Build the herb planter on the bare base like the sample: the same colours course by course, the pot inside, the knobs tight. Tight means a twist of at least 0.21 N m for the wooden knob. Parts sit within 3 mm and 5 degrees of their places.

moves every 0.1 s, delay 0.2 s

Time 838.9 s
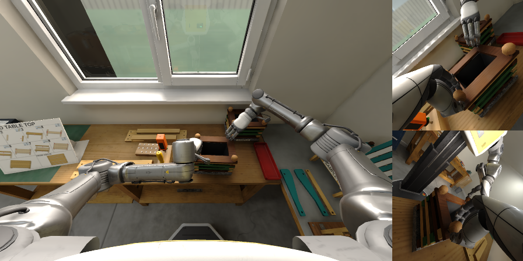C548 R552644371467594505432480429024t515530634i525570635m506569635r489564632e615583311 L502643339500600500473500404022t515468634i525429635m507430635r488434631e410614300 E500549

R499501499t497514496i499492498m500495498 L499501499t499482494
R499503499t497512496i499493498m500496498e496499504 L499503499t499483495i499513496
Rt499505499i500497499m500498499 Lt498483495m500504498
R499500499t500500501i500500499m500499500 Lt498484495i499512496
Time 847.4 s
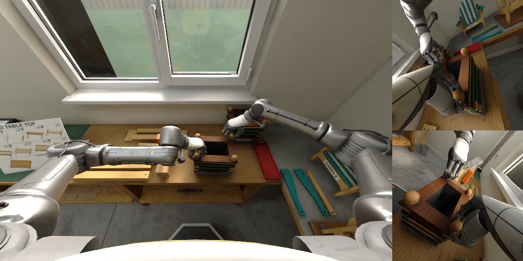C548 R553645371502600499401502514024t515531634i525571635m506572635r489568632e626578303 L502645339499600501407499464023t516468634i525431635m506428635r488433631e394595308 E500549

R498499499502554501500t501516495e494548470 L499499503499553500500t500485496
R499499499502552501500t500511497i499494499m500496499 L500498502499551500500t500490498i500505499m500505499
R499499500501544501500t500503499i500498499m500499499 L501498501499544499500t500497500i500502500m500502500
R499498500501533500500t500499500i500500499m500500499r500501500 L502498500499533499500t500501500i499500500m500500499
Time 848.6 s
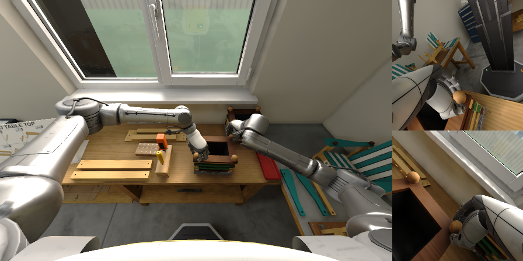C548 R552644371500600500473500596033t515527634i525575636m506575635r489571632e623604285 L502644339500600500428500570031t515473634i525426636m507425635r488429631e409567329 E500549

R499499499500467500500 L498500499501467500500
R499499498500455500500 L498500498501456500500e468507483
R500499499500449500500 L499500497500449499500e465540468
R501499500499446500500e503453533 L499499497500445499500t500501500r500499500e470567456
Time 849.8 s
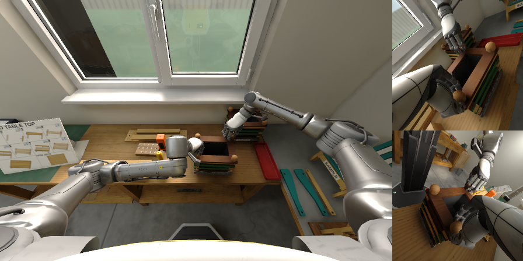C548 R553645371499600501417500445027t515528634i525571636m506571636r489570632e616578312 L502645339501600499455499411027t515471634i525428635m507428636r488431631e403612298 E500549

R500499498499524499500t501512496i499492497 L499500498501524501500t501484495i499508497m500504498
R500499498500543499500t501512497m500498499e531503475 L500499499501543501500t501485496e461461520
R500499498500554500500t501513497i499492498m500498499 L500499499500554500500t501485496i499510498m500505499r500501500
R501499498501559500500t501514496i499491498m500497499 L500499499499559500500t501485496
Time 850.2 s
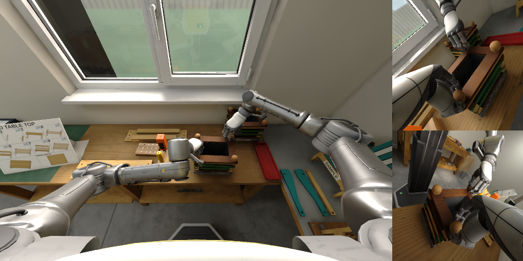C548 R553645371501600500408501460024t515530634i525570635m506570635r489566632e618578311 L502645339499600500441500419023t515469634i525429635m507429635r488433631e402611299 E500549

R501499498501560501500t501515496 L500499499499560499500t501485496
R500499497501558501500t501514496i498490497e521523462 L499499499499558499500t501485496
R499498497501557502500t501514496i498489497 L499499499499556499500t501484496
R499499497501556501500t500513497e495549468 L499499500499554500500t501485496e528449537
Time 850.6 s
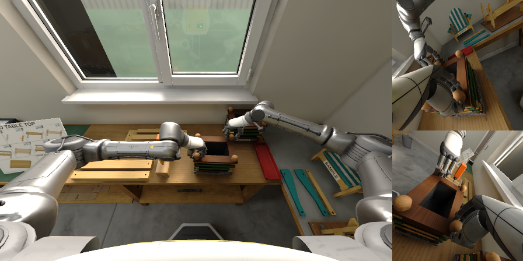C548 R553645371502600499408502539023t515531634i525571636m506570635r489566632e631581296 L502645339499600501401499489023t515469634i525429635m507430635r488433631e394584314 E500549

R499498498502553501500t500510497i499492497m500497499 L500499500499553500500t500488497i499507498m500503499
R498498498502545500500t500503499i500497499m500499499 L500498499499546500500t500496499i500503499m500501499
R498498499501533500500t500499500i500499500m500500499 L500498498499533500500t500501500i499500500m500499500
R498498499501509500500i500501500m500501500r500501500 L500498498499508500500i500499500r500499500
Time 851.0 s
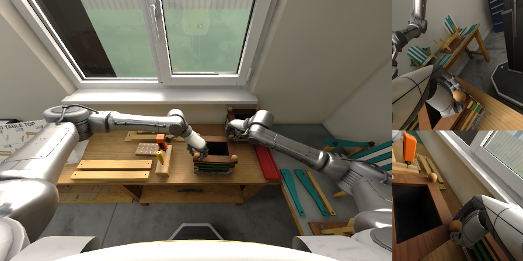C548 R552645371500600500456500590024t515531634i525572635m506571635r489566632e626600285 L501645340500600501418499557024t515469634i525428635m507429635r488433631e404570326 E500549

R499499498501484499500t500500499r500502500 L500499498499484500500t500501500m500499500r500498500
R499499498500462499500t500500499i500502500m500502501r500502500 L498500499500463501500i500499500m500498500r500498500
R499499498500450500500t500498500i500503500m500503500r500504500 L498500498500451500500t500502500i500497500m500497500r500496500e466523475
R500498499500445500500i499503500m500503500 L499499497500445499500m500497500e467554460
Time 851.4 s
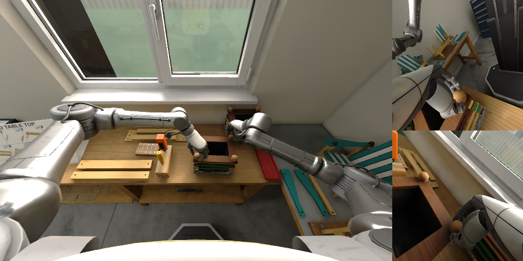C548 R552645370501600500445501583028t515530633i525574636m506573635r489568632e628596287 L502645340499600500411499545028t515471634i525427635m507428635r488432631e402570325 E500549

R501498500500444500500i500502500e497458535 L499499497501443499500e478572452
R500497500499444501500t500499500i500501500m500501500r500504500 L499499498501442499500t500501500r500497500
R498497499498442501500t500500501i500498500m500499500r500499500 L500499499502441499500t500498500i500501500r500501500
R498497499499440501500t500503501i500495500m500495500 L500500499502440500500t501495500i500504500m500504500r500503500
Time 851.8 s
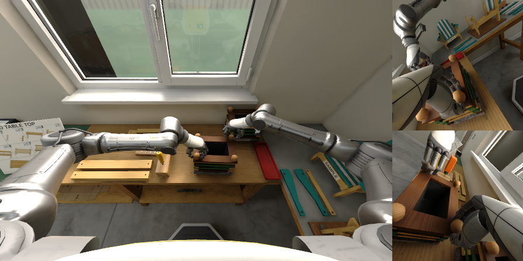C548 R553645371502600501405501530032t515528634i525576636m506576635r489571632e631581295 L502645339499600499402499479032t515473634i525425635m507425635r488429631e394586313 E500549

R497497499499441501500i500494500 L500499499502441500500i500505500
R498497499499450501500t501505500i500495500m500495500 L500499498501449500500t500499500i500505500m500504500
R498497499499462500500t500505499i500497499m500499499r500497500 L500499498501462500500t500497499i499501500m500499500r500502500
R499498498499486499500t501512497i499495498m500499499 L500499498501487501500t501490498i499503499m500501500
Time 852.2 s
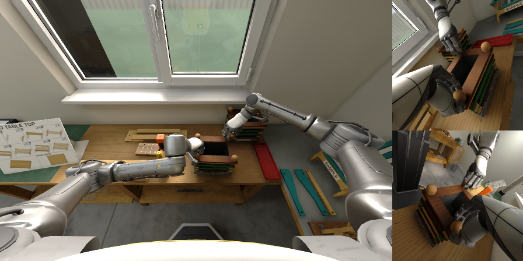C548 R553645371499600501412500452027t515529635i525572636m506572636r489570632e618578310 L502645339500600499448500414026t515471634i525428635m507428635r488431631e402612297 E500549

R499499498499511499500t501517495i499492497m500497498 L500500499501511501500t502483496i499506498m500503499e489490507
R499499498499535499500t501515496i499493498 L499500500501534501500t502482495i499508497m500504498
R499499498500550499500t501515495e536502470 L498499500500550501500t502482495i499508498m500505498
R499499498500558500500t501516495i499493498m500496499 L498499500500558500500t501482495r500501500
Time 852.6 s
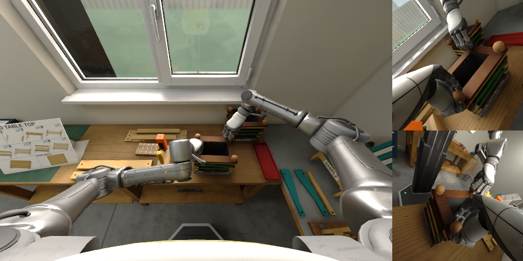C548 R553645371500600500417500444024t515531634i525570635m506572635r489567632e612578315 L502645339500600500456500410024t515469634i525430635m507428635r488432631e409618294 E500549

R500499499501560500500t501515495 L499499501500559499500t501483495
R499499498501559501500t501515496e526516462 L499499501499558499500t501483495
R499499498501557501500t501514496e514532462 L499499501499557499500t501483495
R499498499501557502500t501514496m500495498 L500499502499556499500t501483495e520440542
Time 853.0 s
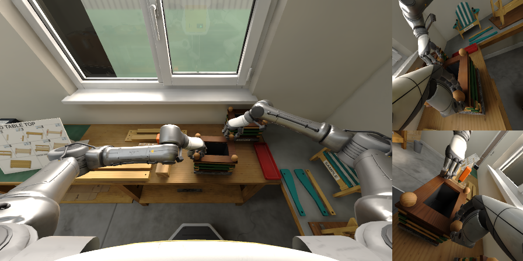C548 R553645371502600499402502520024t516532634i525571635m506572635r489567632e628578302 L502645339499600501405499469023t515468634i525430635m507428635r488433631e394598306 E500549

R499498499502557501500t500514496 L500499502499556500500t501484496
R499498499502551500500t500507498i499496499m500498499 L501499500499551500500t500492498i500504499m500503499
R499498500501540500500t500499500i500499500m500500501 L502498500499540499500t500501500i500501500m500501500
R499498500501519500500i500501500m500501500r500501500 L501498499499519499500i500499500m500499500r500499500
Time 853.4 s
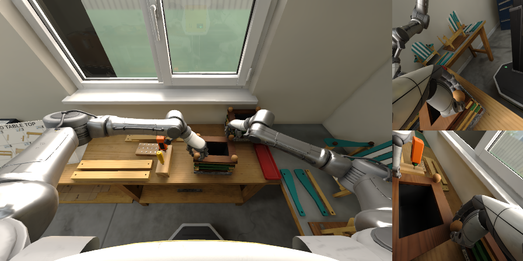C548 R552645371500600499451501587024t516532634i525571635m506573635r489567632e627598286 L501645340499600501414499551024t515468634i525429635m507428635r488433631e403572325 E500549

R499498499501494499500 L501499499499494500500t500500499
R499499498500470499500t500501500i500501500m500502500r500502500 L500500499500470501500t500499500i499499500m500498500r500498500
R500499498500454500500t500500499i500502500m500502500r500502500 L499500498500454501500t500501500i499499500m500498500r500498500
R500498499500446500500t500498500i500503500m500502500r500503500e515449526 L498499497500447500500t500502500i500497500m500498500r500497500e466534469
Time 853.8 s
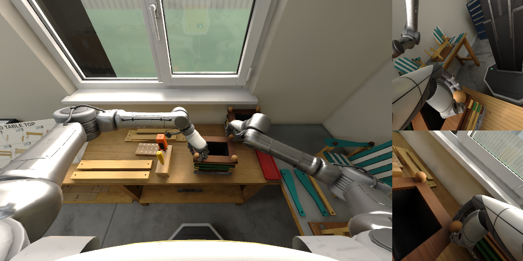C548 R552645370501600500451501587028t515530634i525572635m506574635r489568632e627598286 L502645340499600500414499550028t515471634i525427635m507427635r488432631e403572325 E500549

R501498500500444501500i500502500m500501500 L499499497501445499500m500499500
R500498500499443501500 L499500498501443499500t500501500i500499500e487569454
R499496501499442501500t500498500r500502500 L499499499502441499500t500501500r500497500
R497496499499441501500t500503500i499497500m500497500r500498500 L499500499502440499500t501497500i500503500m500502500r500501500
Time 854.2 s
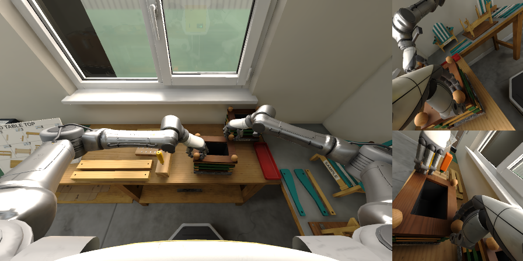C548 R553646371502600500404501529032t515528634i526575635m506576635r489571632e630580298 L502645339499600499403498477032t515473634i525425635m507425635r488429631e393590311 E500549

R498497499499440501500t501504500i499496500m500495500 L500499499502440500500t501495500i500505500m500504500
R498497499499445501500i500496500m500495500 L500499498501445500500i500505500m500504500
R498498499499456501500t500501500i500499500m500499500r500498500 L500499498501457500500t500501500i500504500m500504500
R498498498499476500500t500507498i500497499m500499499 L499500499501476501500t500495499i500503499m500501500r500503500
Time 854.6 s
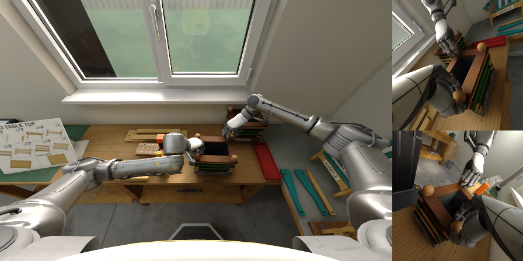C548 R553645371500600501409501458027t515530634i525572635m506573636r489569632e620578309 L502645339500600499442499418027t515471634i525428636m507428635r488430631e400610299 E500549

R498498498499501499500t501515496i499494498m500498499 L499500499501502502500t501488497i499506498m500502499e499497504
R498498498500526499500t501517495i499492498m500496498 L498500498501526501500t502482495i499508497m500504498e475478513
R498499498500545500500t501517495i499492498m500495498 L498499499501545501500t501483495
R498499498500555500500t501516496r500499500 L498499500500555500500t501483495i499508498m499505498
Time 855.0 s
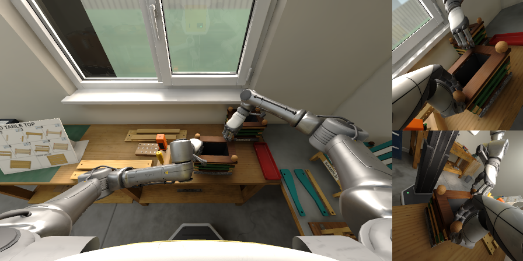C548 R553645371500600500420500440025t515531634i525570635m506572635r489568632e611577316 L502645339500600500460500408024t515470634i525430635m507428635r488433631e409619294 E500549

R499499499500559500500t501516496 L498499501499559500500t501484496
R499499499501559500500t501516496m500495499 L498499501499559499500t501485496
R499499499501557501500t501515496e519524462 L499499501499558499500t501485496
R499499499502556501500t501515496 L499499502499556499500t501485496
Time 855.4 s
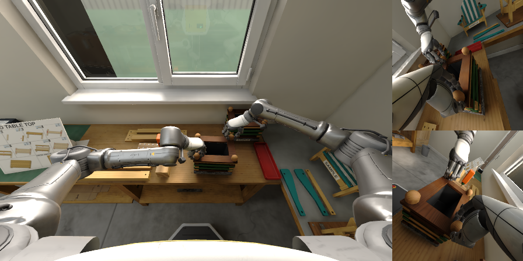C548 R553645371502600499401502513023t516532634i525570635m506572635r489567632e626578303 L502645339498600500408499461023t516468634i525430635m506428635r488433631e395600305 E500549

R499499500502556501500t501515496 L499499502499556500500t501485496
R499499500502554501500t500510498i499495499m500496499 L500498502499553500500t500490497i499505498m500504499
R499499500502545500500t500502500i500499500m500499500 L501498501499544499500t500498500i500502500m500501500
R500499500501533499500t500499500i500501500m500501500 L502498500499532499500t500501500i499500500m500500499
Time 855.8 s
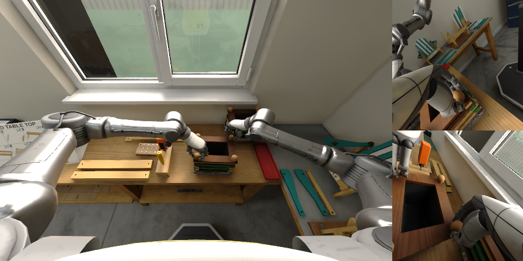C548 R552645371500600499438501579023t516532634i525570635m506572635r489567632e630591290 L501645340499600501407498538023t516468634i525430635m506428635r488433631e398574322 E500549

R500499500501517499500r500501500 L502498500499518499500i500499500m500499500r500499500
Ri500501500m500501500r500502500 L501498499t500500499r500498500
Rt500500499i500501500m500501500r500502500 Lt500500499i500499500m500498501r500498500
Rt500498500i500503500m500503500r500504500 Lt500502500i500498500m500497500r500497500
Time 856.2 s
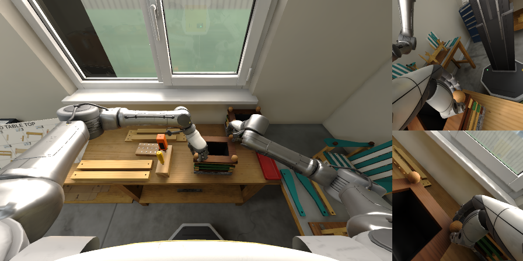C548 R553645371500600500473500596027t515529634i526572635m506573635r489568632e624604285 L502645339501600500428500570027t515471634i525428635m506427635r488432631e409571327 E500549

R499499499500500500500t500497500i500503500m500502500 Lm500498500r500497500
Rt500498500 Lm500500499
R499499499500492500500t500498500r500503500 L500499499500492500500m500501500
R500499499500480500500i499500500r500505500 L499499499500480500500
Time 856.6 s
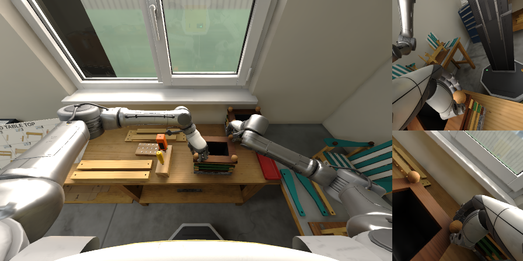C548 R552645371500600500473500596032t515527634i526575635m506576635r489572632e623604285 L502645339500600500428500570032t515473634i525426635m506425635r488429631e409571327 E500549

R500499499500465500500 L498500499501465501500t500499500
R499499498500453500500 L498500499501453501500e467517478
R500498499500446500500e513449528 L499500498500446499500t500501500i500499500r500496500e467539467
R501498500500444500500 L498499497501444498500m501499500r500495500
